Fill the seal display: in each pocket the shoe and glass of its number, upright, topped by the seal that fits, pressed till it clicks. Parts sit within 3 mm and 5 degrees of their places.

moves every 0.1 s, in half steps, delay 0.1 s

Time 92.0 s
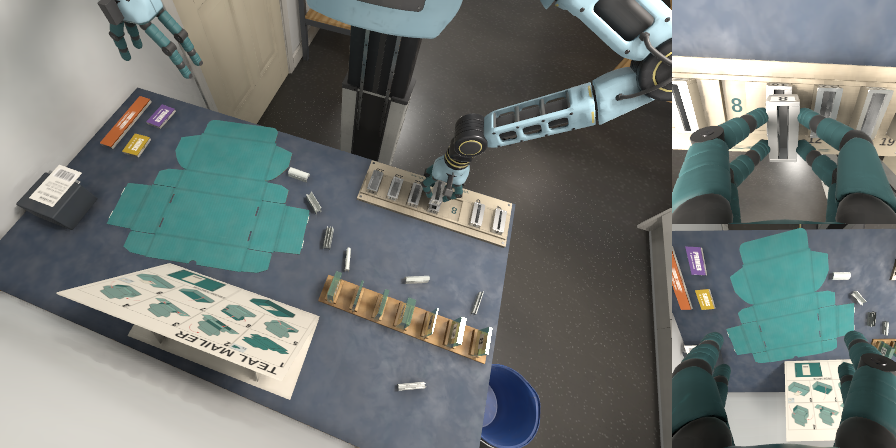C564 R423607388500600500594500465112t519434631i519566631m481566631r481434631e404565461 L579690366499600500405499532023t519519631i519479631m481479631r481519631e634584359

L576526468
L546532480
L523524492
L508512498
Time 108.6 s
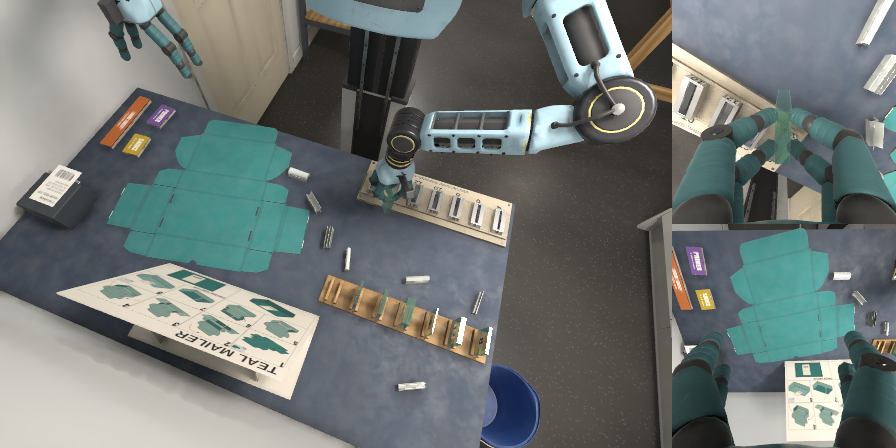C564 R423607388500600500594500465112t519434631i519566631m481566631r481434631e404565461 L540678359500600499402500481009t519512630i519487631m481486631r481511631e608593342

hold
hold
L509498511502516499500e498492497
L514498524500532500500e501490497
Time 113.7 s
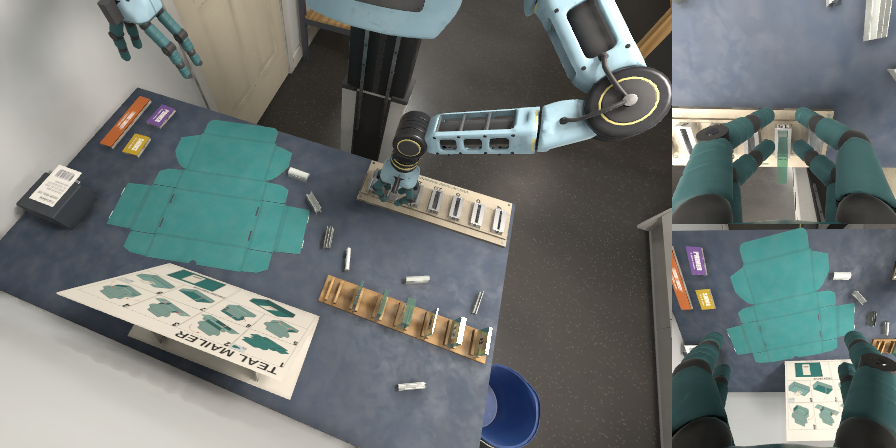C564 R423607388500600500594500465112t519434631i519566631m481566631r481434631e404565461 L542678354500600500406500534019t519518631i519483631m481482631r481518631e607587339

L456494375e456484479
L456494375
L454494376
L454494376
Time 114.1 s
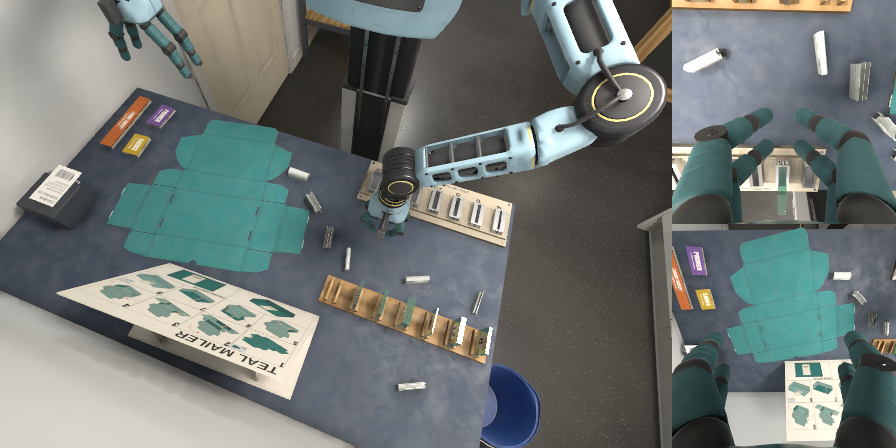C564 R423607388500600500594500465112t519434631i519566631m481566631r481434631e404565462 L534678332500600501406500534020t519518631i519482631m481482631r481518631e600584336

L454494376
L457494381
L462496390
L469504410
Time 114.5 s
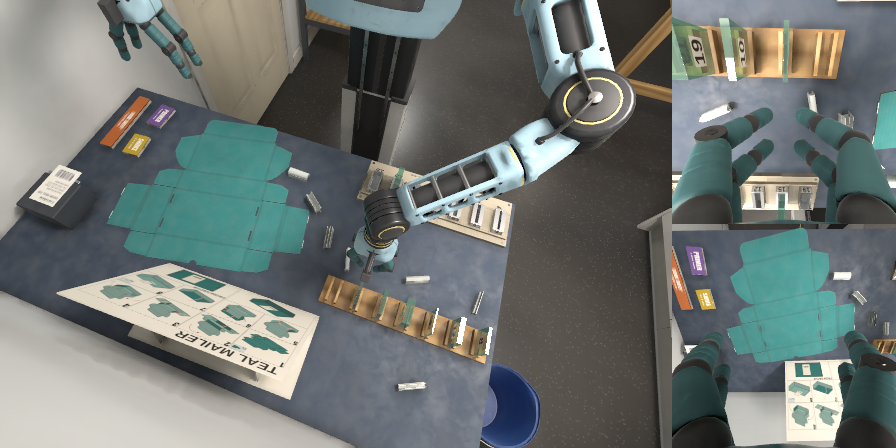C564 R422607388500600500594500465112t519434631i519566631m481566631r481434631e405565462 L525677311500600501406500534020t519518631i519482631m481482631r481518631e589586334

L479516436
L489520465
L497514486
hold
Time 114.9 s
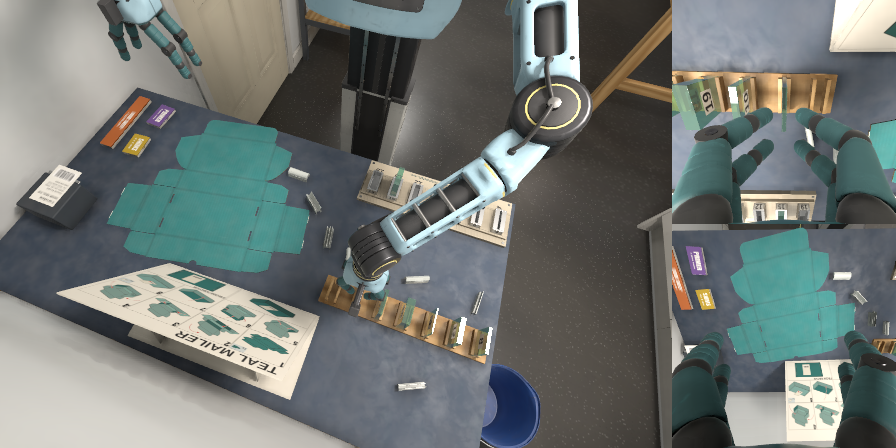C564 R422607388500600500594500465112t519434631i519566631m481566631r481434631e405565462 L521679298500600501406500534020t519518631i519482631m481482631r481518631e578589334

hold
hold
hold
L502512499
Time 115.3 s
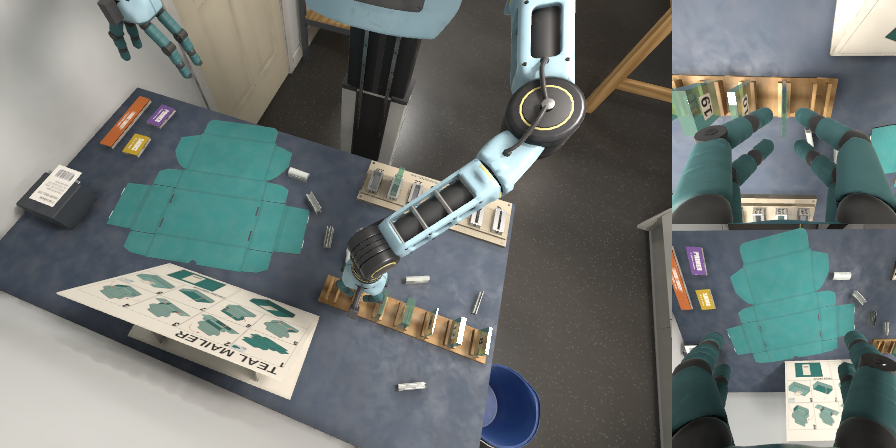C564 R422607389500600500594500465112t519434631i519566631m481566631r481434631e405565462 L520680297500600500406500534020t519518631i519482631m481482631r481518631e578589334

L502524499500502500500
L502538499
L502546499
L502544499
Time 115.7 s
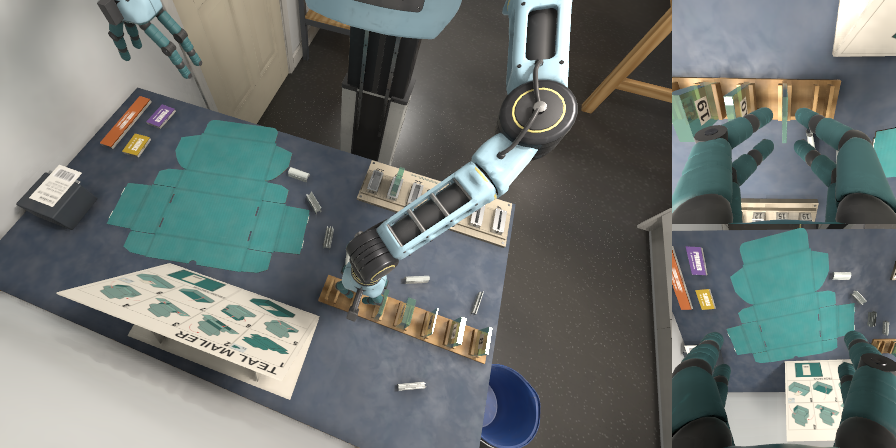C564 R422607388500600500594500465112t519434631i519566631m481566631r481434631e405565462 L520683297500600500406500535020t519518631i519482631m481482631r481518631e576591335

L501536502
L503520501
hold
hold
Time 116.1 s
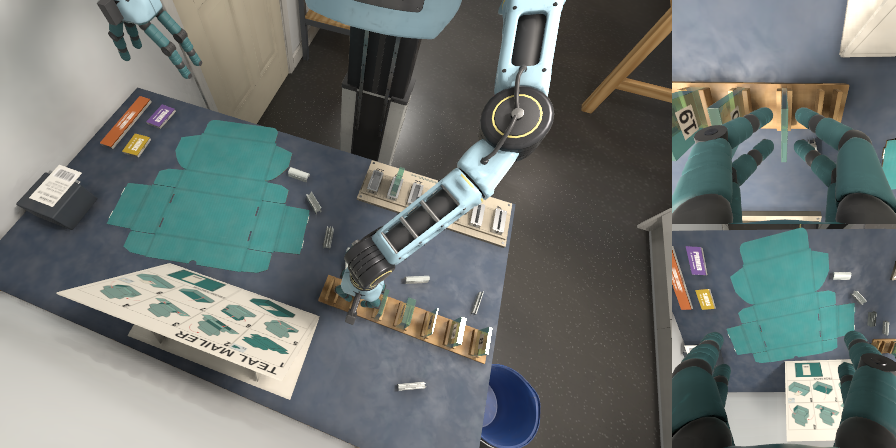C564 R422607388500600500594500465112t519434631i519566631m481566631r481434631e405565462 L520690297500600501406500535020t519518631i519482631m481482631r481518631e572595337

Lt500496500i500505500m500505500r500495500
hold
Lt500496500i500505500m500505500r500495500
Lt500495500i500505500m500505500r500495500
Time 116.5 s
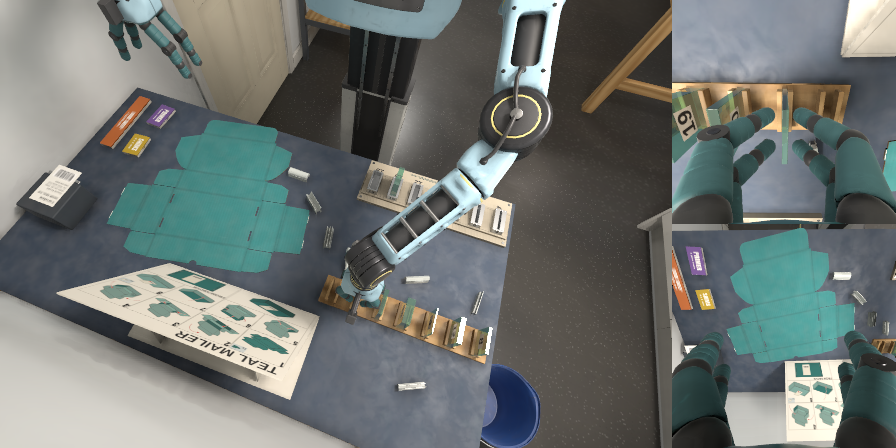C564 R422607388500600500594500465112t519434631i519566631m481566631r481434631e405565462 L520690297500600500406500535015t519515631i519485631m481485631r481516631e572595337

Li500505500m500505500r500495500
Lt500495500i500505500m500505500r500495500
Lt500495500i500505500m500505500r500495500
Lt500499500i500501500m500501500r500499500
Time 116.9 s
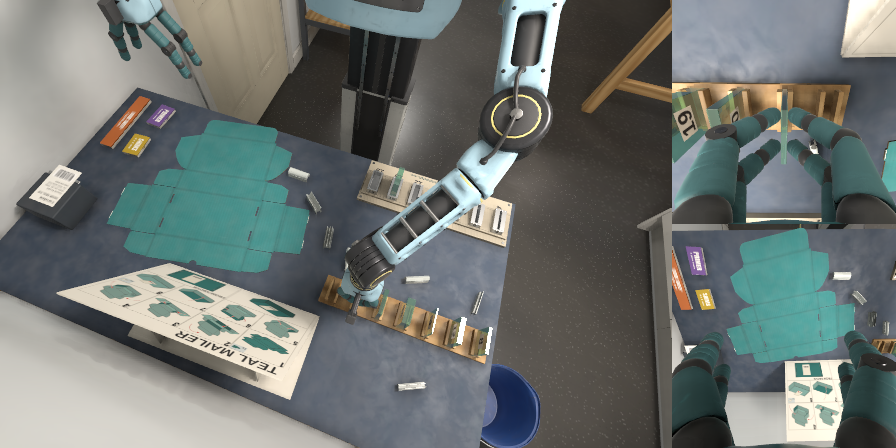C564 R422607388500600500594500465112t519434631i519566631m481566631r481434631e405565462 L520690297500600500406500535004t519511631i519490631m481490631r481510631e572595337

Lt500494497i500511495m500512495r500489495
Lt500487493i500521488m500522488r500479489
L501496502t500482490i500528483m500528482r500473483
L501478502t500484491m500527483
L504454502i500526484
L514434508
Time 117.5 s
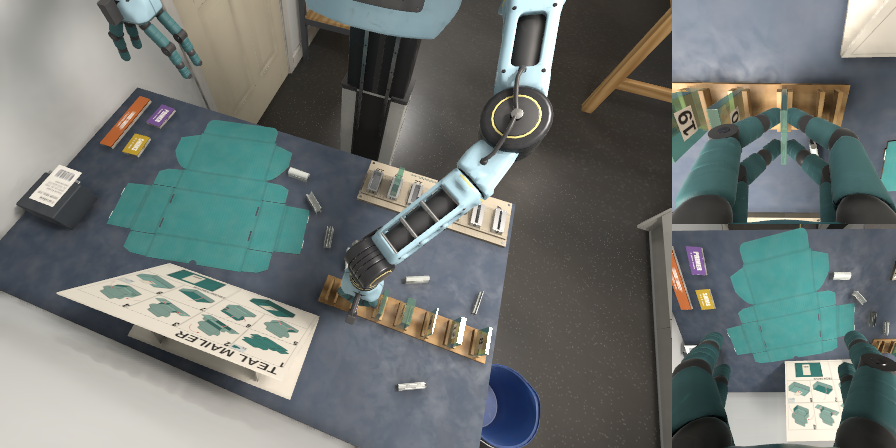C564 R422607388500600500594500465112t519434631i519566631m481566631r481434631e405565462 L520689296500600500406500535000t519508630i519492631m481492631r481508631e572595337

L526424517
L552424535
L573428550
L588438560
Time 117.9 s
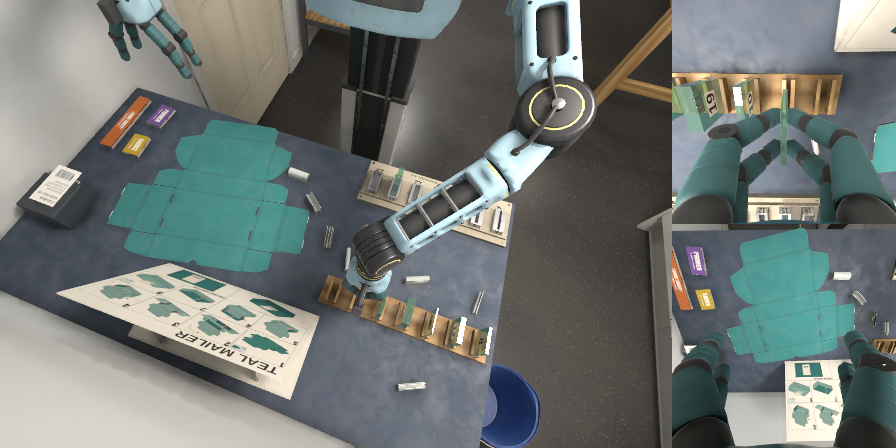C564 R422607388500600500594500465112t519434631i519566631m481566631r481434631e405565462 L524678299500600499406500535000t519508630i519492630m481492631r481508631e583587334

L595452565e609456513
L602476569
L607496574
L611510577
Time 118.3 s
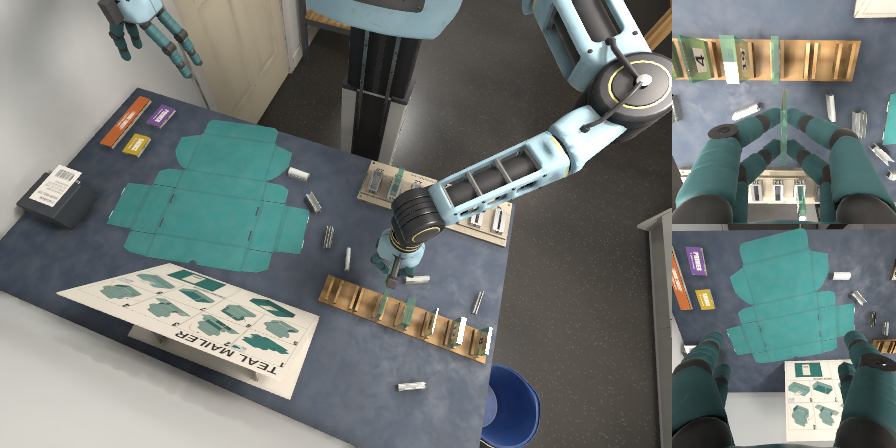C564 R423607388500600500594500465112t519434631i519566631m481566631r481434631e405565462 L539669309500600499406500535000t519508630i519492630m481492631r481508631e603579336

L615516579
L616516578
L615518579
L615516579
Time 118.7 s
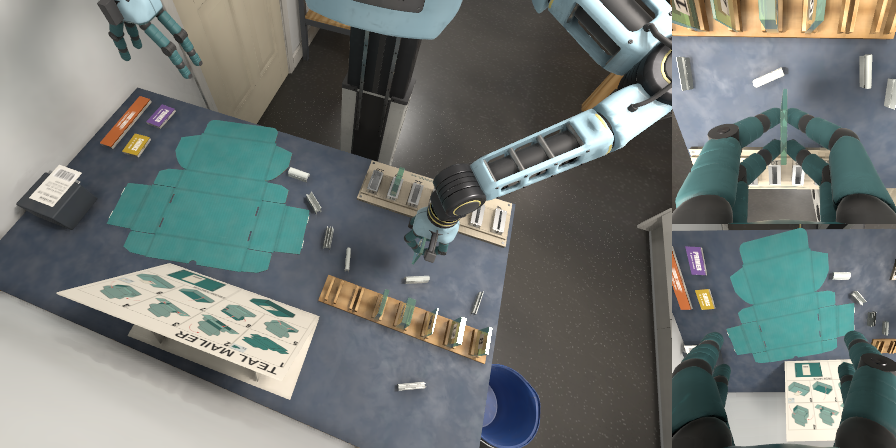C564 R423607388500600500594500465112t519434631i519566631m481566631r481434631e405565462 L558671322500600499406500535000t519508630i519492630m481492631r481508631e621577345

L613518580
L612516579
L612516579
L612516579
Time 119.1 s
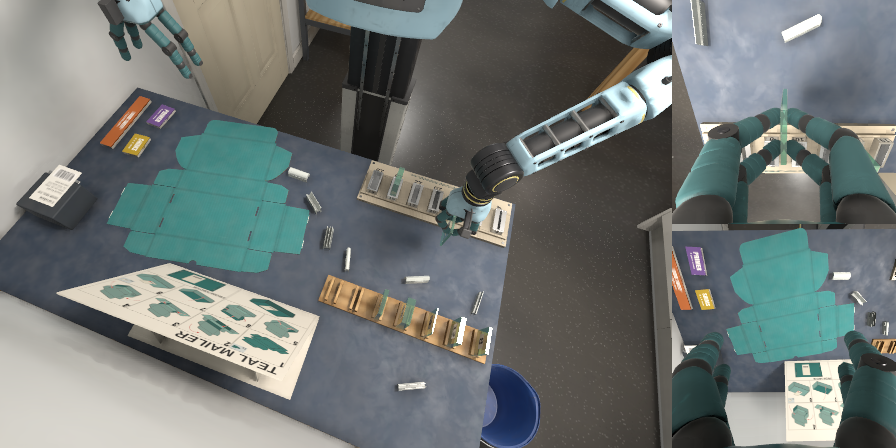C564 R423607388500600500594500465112t519434631i519566631m481566631r481434631e404565461 L578674335499600499406500535000t519508630i519492630m481492631r481508631e636575360

L612516579
L605516574
L592516565
L567522549
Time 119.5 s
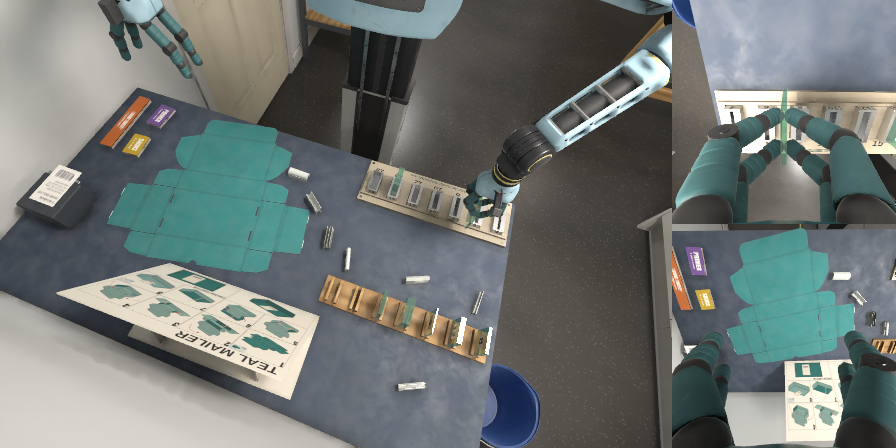C564 R423607388500600500594500465112t519434631i519566631m481566631r481434631e404565461 L597677348500600500406500535000t519508630i519492630m481492631r481508631e646570377

L544528532
L522524515
hold
hold
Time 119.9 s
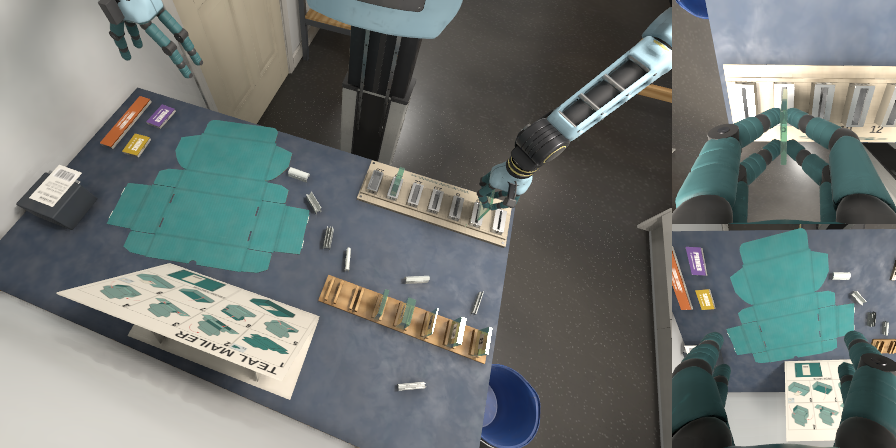C564 R423607389500600500594500465112t519434631i519566631m481566631r481434631e404565461 L606681355500600500406500535000t519508630i519492630m481492631r481508631e647568383

hold
hold
hold
hold
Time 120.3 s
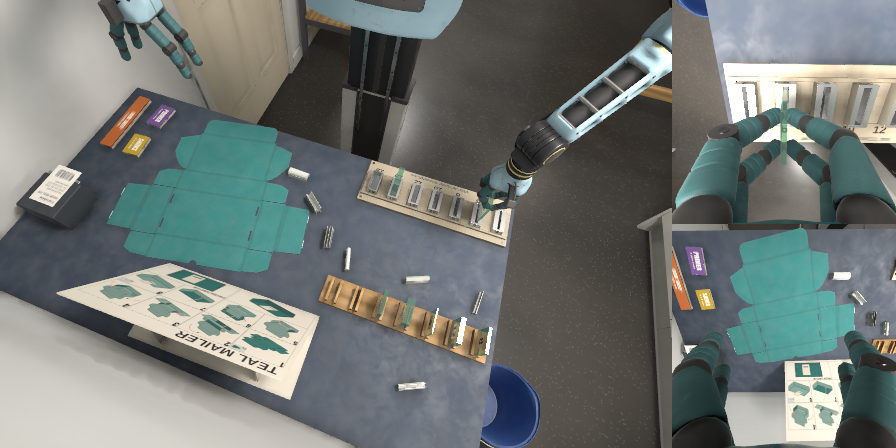C564 R423607388500600500594500465112t519434631i519566631m481566631r481434631e404565461 L607681355500600500406500535000t519508630i519492630m481492631r481508631e647568382

hold
L498498501
hold
hold
L499500503
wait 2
L498504501503500498500
L497510499506500494500
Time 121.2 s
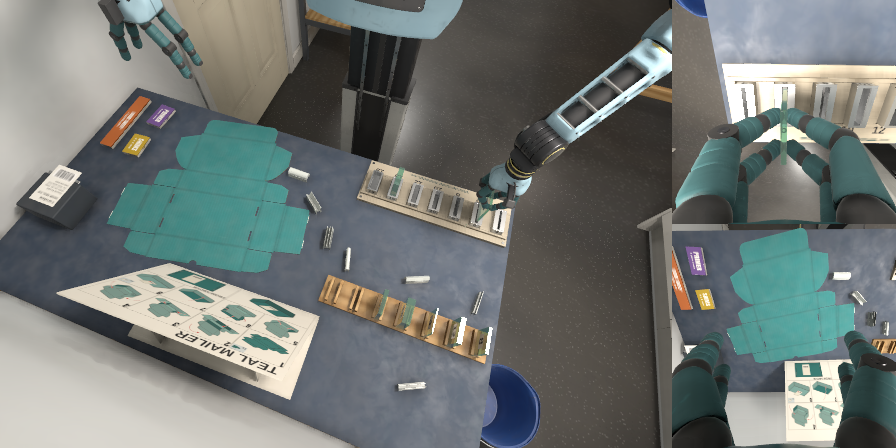C564 R423607388500600500594500465112t519434631i519566631m481566631r481434631e404565461 L606682355500600500406500535000t519508630i519492630m481492631r481508631e647568382

L496514498508500493500
L498512497t500485493
L498508497
L499506498
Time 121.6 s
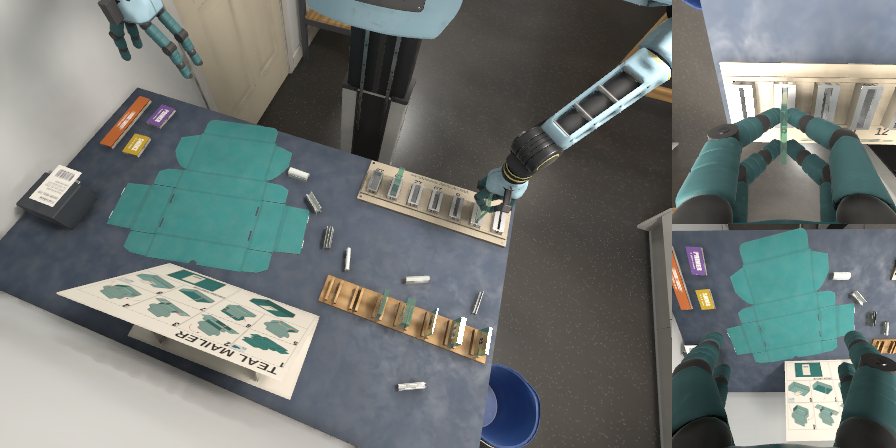C564 R423607388500600500594500465112t519434631i519566631m481566631r481434631e404565461 L606684354503600504406502535000t519508630i519492630m481492631r481508631e646570378

L501508502497500502500
L502512508490500503500
L502520508
L501524506
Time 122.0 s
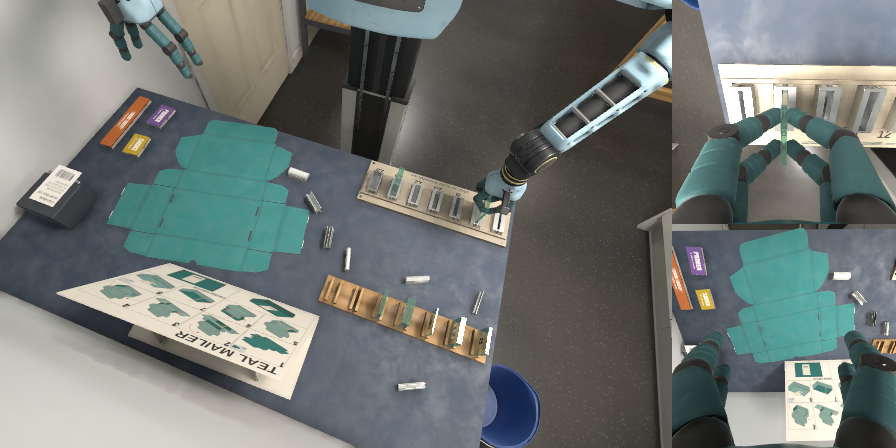C564 R423607388500600500594500465112t519434631i519566631m481566631r481434631e404565461 L606686355502600501406502535000t519508630i519492630m481492631r481508630e645571377

L500518504
hold
hold
hold
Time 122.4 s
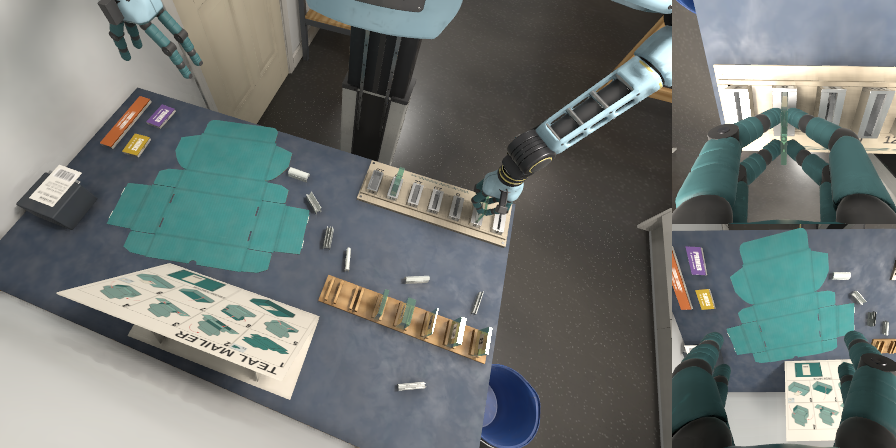C564 R423607388500600500594500465112t519434631i519566631m481566631r481434631e404565461 L606688355502600500406502535000t519508630i519492630m481492631r481508630e645572376

L501502502t500492497i500514493m500514493r500486493
Lt500499500i500499500m500501500r500501500
Lt500502500i500498500m500498500r500502500
Lt500504500i500496500m500496500r500504500
Lt500507500i500494500m500493500r500506500
Lt500507500i500494500m500493499r500506500
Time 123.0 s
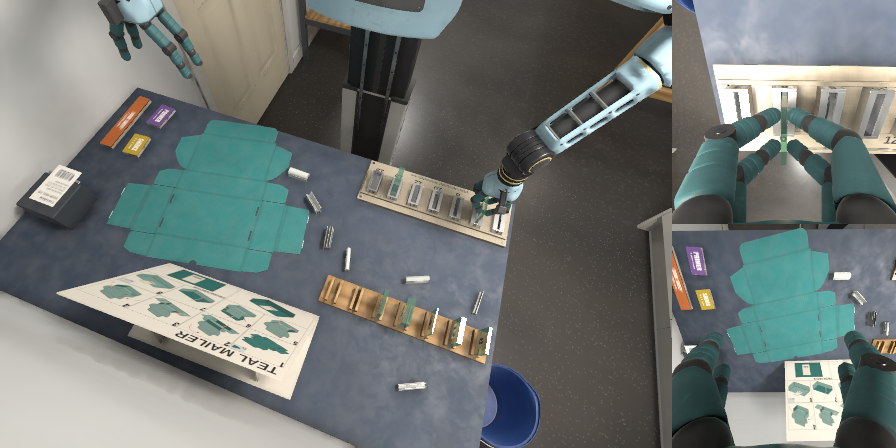C564 R423607388500600500594500465112t519434631i519566631m481566631r481434631e404565461 L606689355502600500406502535006t519512630i519489631m481489631r481511631e645572375

Lt500504500m500495500
Lm500498500
L501488502
L500468500
